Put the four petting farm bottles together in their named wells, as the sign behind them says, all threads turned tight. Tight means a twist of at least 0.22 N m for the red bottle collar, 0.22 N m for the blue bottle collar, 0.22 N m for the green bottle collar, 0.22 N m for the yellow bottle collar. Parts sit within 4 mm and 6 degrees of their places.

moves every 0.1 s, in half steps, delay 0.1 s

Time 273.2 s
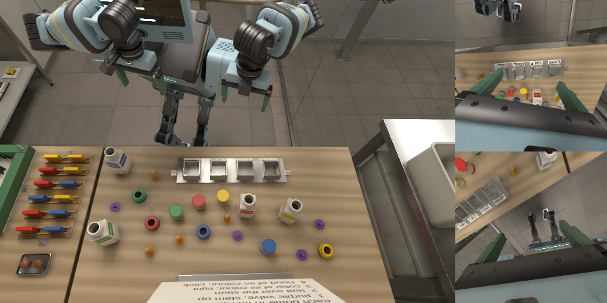C561 R445643384500600500404500529110e378618410 L519645370499600500596501471110e566613427

hold
R500496500 L500496500
R500488500e502502490 L500488500e504494496
R500478502e503500486 L500478502e508486494
R500470502e505488488 L500468502e506474496
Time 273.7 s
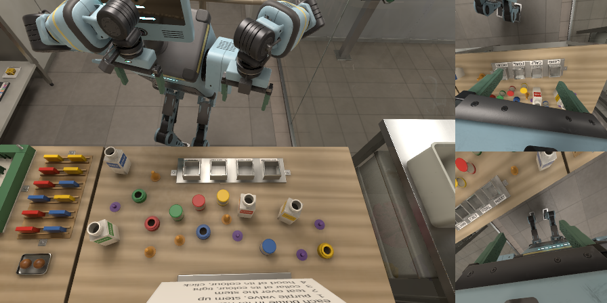C561 R445641384500600500404500529110e378618409 L519643370499600500596501471110e566612427

R500460502e508480492 L500460500500500500500e502466498
R500450500498500500500e512472495 L500450500e500460500
R500448500e512468499 L500450502e500460500
R500456500e508466502 L500456502498500500500e500462502
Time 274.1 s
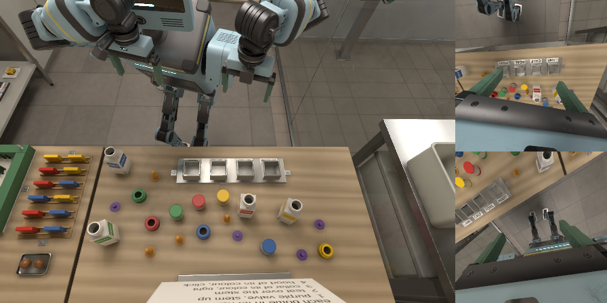C561 R445631384500600499404500529110e380613408 L520633370499600500596501471110e567605426

R500460500e504464504 L500458500e500462502
R500462502e502462506 L500462500e502462502
R500460502e504460506 L500462500e500460502
R500460500e504460506 L500460502e500460502
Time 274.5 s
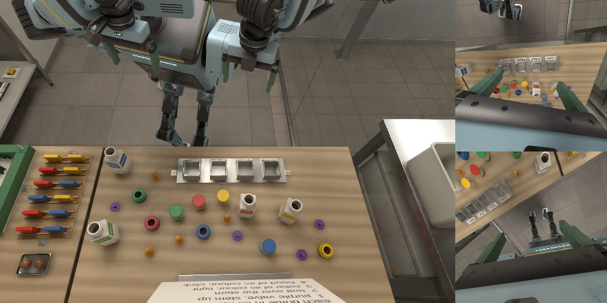C561 R445622384500600499404500529110e381606409 L520624371499600499596500471110e567597427

R502458502e504458508 L500458502e500458502
R502460502e502458508 L502460500e502458504
R500458502498500500500e502458508 L502458500e500454506
R500458500e502456510 L500456502e500454506
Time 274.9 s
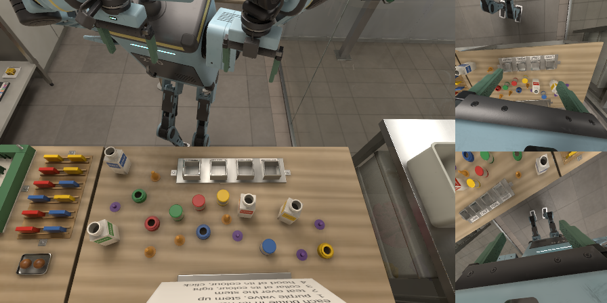C561 R445613385499600499404500529110e382596410 L520614371499600499596500471110e567587427

R500456502e505454512 L500456502498500500500e500454506
R500462502e504460510 L500462502e502456506
R500460500e507460512 L500460500e500454506
R500460500e507460514 L500460500e500452506
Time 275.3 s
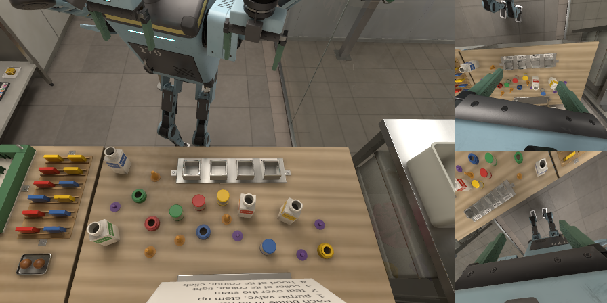C561 R446604385500600498404500529110e383587413 L520605371499600498596500471110e567577429

R500462502e507460514 L500462500e500450508
R500460500e509458518 L500460500e498448510
R500464498e511460520 L500462500e496448508
R498470498e511464522 L498468498e496450506
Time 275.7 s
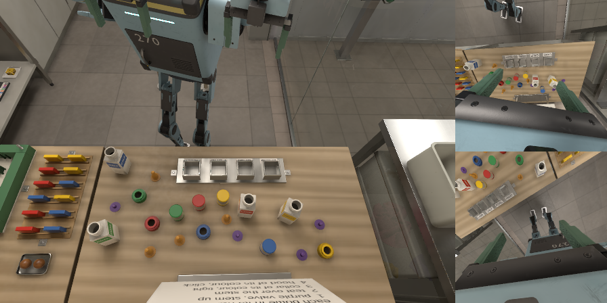C561 R446594385499600498404500529110e384578416 L520596371499600498596500471110e566566430

R498480496502500500500e509470524 L498478494502500500500e494454504
R498492492e509482516 L498492492e494472496
R498504490502500500500 L498504492502500500500e496494490
L500506494502500500500
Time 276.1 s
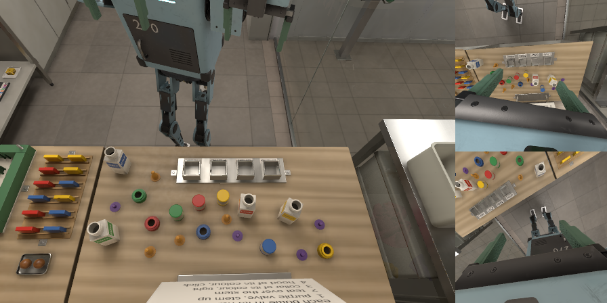C561 R445591384500600499404500529110e387571421 L519593370499600500596500471110e565556431

R500496500500500500500
hold
hold
hold
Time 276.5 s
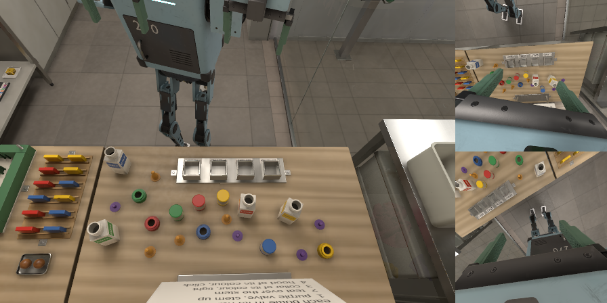C561 R445591384500600500404500529110e387572420 L519593370499600500596501471110e565557430

L502498500
L508500500
L514502501500498502500
L520504503498498504500
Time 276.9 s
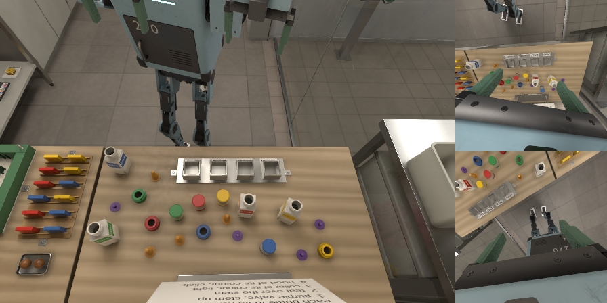C561 R445592383500600500404500529110e387572420 L520593370499600500596501471110e565557430

L528504503498498504500e519510517
L534508502498498504500e521510521
L536512504498498506500e527518521
L540518504498498508500e531526521
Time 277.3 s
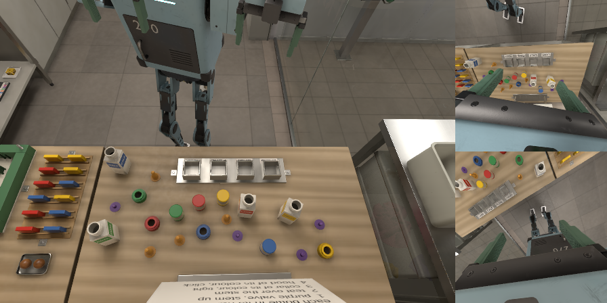C561 R445591384500600500404500529110e387572420 L527595370496600499596504473110e570560433

L544522504498498508500e535530520
L546526506498500510500e537534522
L544532508498502510500e537538522
L540542508500502510500e537546516
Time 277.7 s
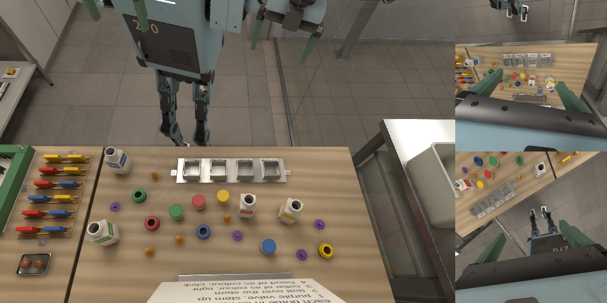C561 R445591384500600500404500528110e387572420 L537600371488599498596511473110e577566438

L536544506501504514500e539552516
L530550505501508514500e539558512
L524556505501510514500e534560508
L514560503501512514500
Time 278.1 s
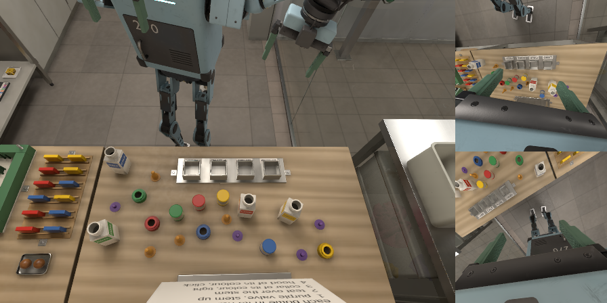C561 R445591384500600500404500529110e387572420 L544611373478598499593520469110e586578441

L502562502499514516500
L490564500499518516500e526572491
L478566497499522514500e519572479
L466564496499526514500e513568471
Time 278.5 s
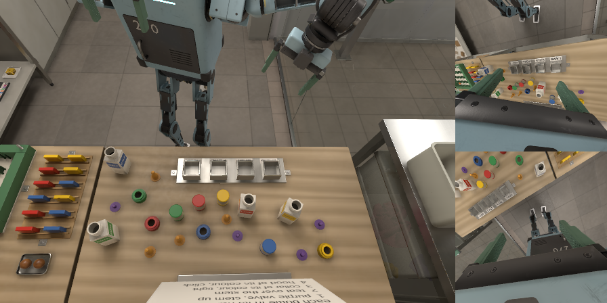C561 R445591384500600500404500529110e387572420 L544625373466594501585531458110e592593440

L454560496499528512500e506564464
L444556495497530512500e502566460
L436552495494532510500e494560450
L428544497492536508500e489548446
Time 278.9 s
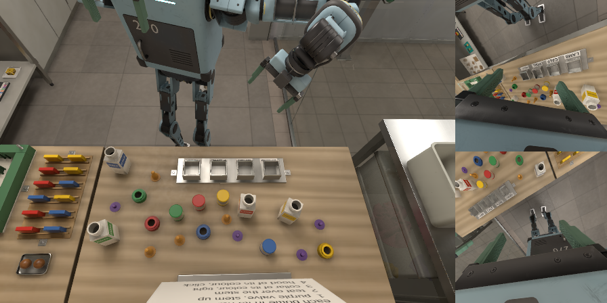C561 R445591384500600500404500529110e387572420 L533639372458591508570538439110e594608433

L422538500492538506500
L420534504490538504500e477534439
L420528506490540502500e473522439
L420520508488542501500e469514437
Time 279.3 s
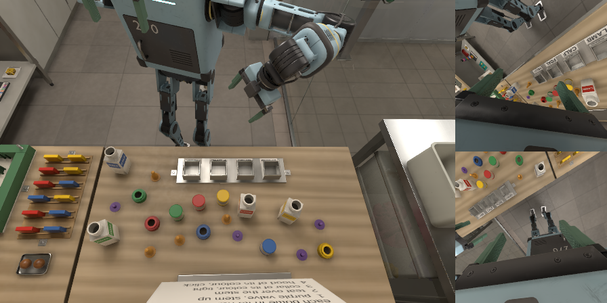C561 R445591384500600500404500529110e387572420 L515647372458590514548535419110e590618420

L422518512488540499500e465504440
L429516515486540497500e463494444
L435512517486540495500e464486448
L443512519486538493500e460484448
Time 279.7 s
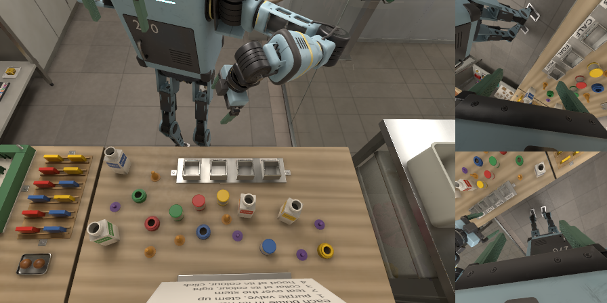C561 R445591384500600500404500528110e387572420 L499651375465592518520526405110e583619406

R500498500 L449508516484536491500e462474454
L457510518486534491500e462470460
L463506516485532489500e462466464
L471506513485530489500e463464470
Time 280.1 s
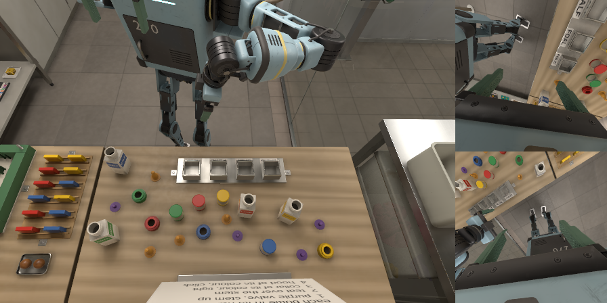C561 R445591383500600500404500529110e387572420 L488653378477596515495514401110e574614396

L479508513487528489500e467464476
L484506511487526489500e469464479
L488506509487522489500e471466483
L490504506489518488500e473466487
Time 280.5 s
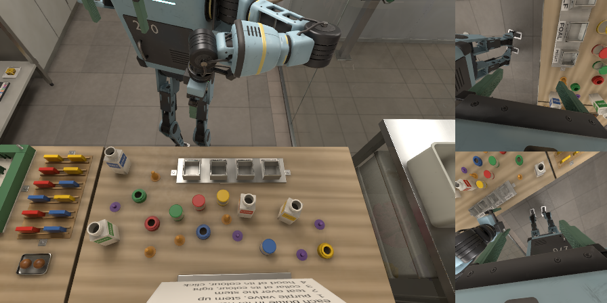C561 R445591383500600500404500529110e387572420 L483655381489599509475506403110e566606390

L494504504492516490500e476470491
L498504504492514490500
L500504504494512492500e484478495
L500502502494510494500
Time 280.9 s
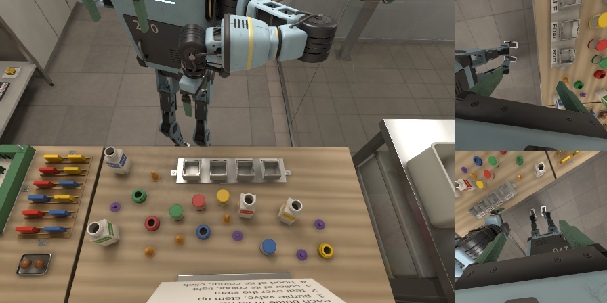C561 R445591384500600500404500529110e387572420 L482656382497600503464501407110e561600388

L500500500496506496500
L500498500498504496500e494486500
L500500500
hold
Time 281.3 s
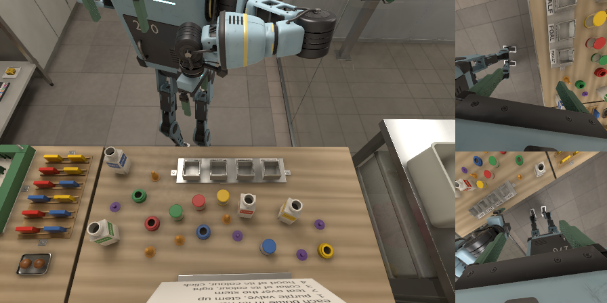C561 R445591384500600500404500529110e387572420 L482656382500600500459500409110e559596387

hold
hold
R498500502500500500462
R486510509e476496505
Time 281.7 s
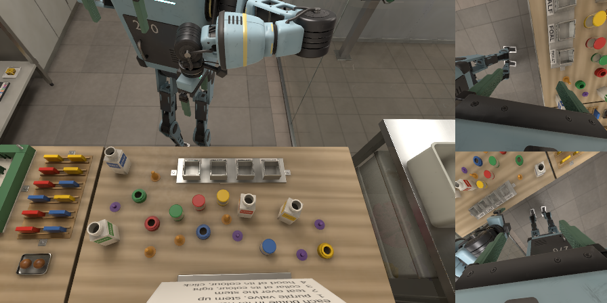C561 R445591383500600500404500529110e387572420 L482656382500600500459500409110e559596387

R471524515500502500500e451492512
R451536522e429486523
R437546531500502500500e414482536
R432554537500502500500e404496539
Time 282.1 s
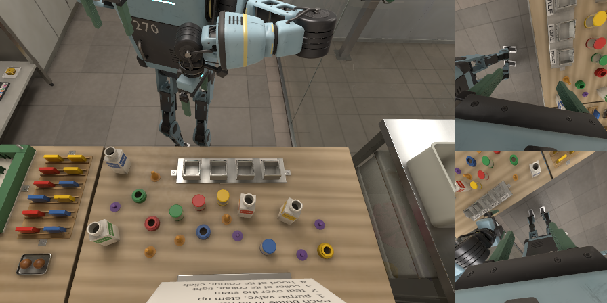C561 R437598387499600500404499530072e377570423 L482656382500600500460500409110e559596387

R428560537500504500500
R424560538
R424560538500504500500
R424560540
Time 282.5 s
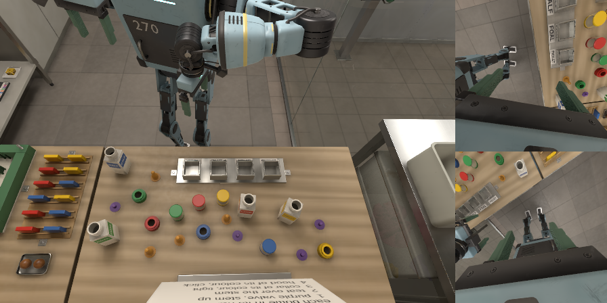C561 R420611396500600500405500532072e356573430 L482656382500600500460500409110e559596387

R424560540502502500500e420536542
R424560540502504500500e426534547
R424560538e428540551
R424560538500502500500e430546555
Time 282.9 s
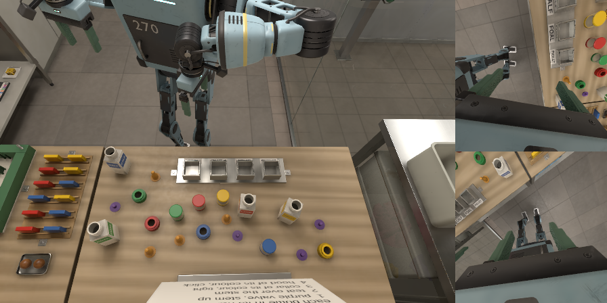C561 R403624404500600500406500535072e338581439 L482656382500600500460500409110e559596387

R426558539500504500500e437546559
R424562540e439548565
R424560540500502502500e445548571
R424558540500504502500e451550576
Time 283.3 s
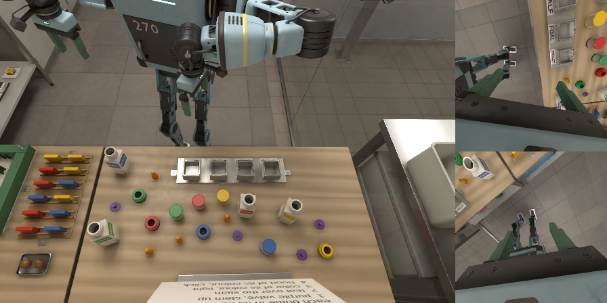C561 R386638413500600500407500536072e323592452 L482656382500600500460500409110e559596387

R424560540e458550582
R422564540502504500500
R424560540
R424558538500502502500
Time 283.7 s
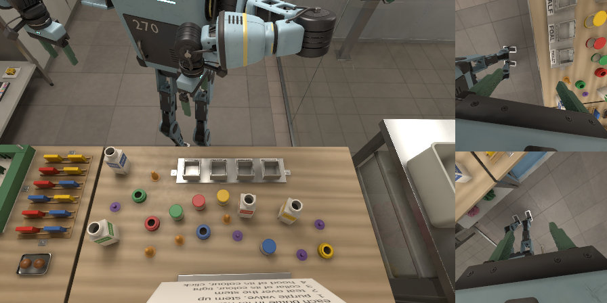C561 R369651421500600500408500539072e313603471 L482656382500600500460500409110e559596387

R424560538500504502500
R424560540
R424560540500504500500
R428556537
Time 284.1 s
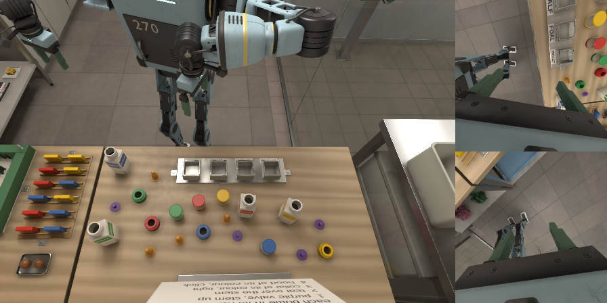C561 R352665429500600500409500541072e310614492 L482656382500600500460500409110e559596387

R434552535500502502500
R445544529500502502500
R457534522
R469522515500502500500
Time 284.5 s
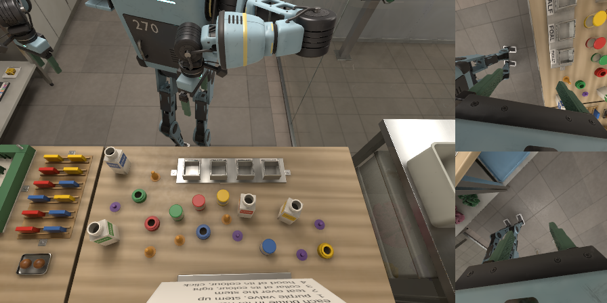C561 R339675436500600500409500543072e311619508 L482656382500600500460500409110e559596387

R480514511
R490506504
hold
R500500500
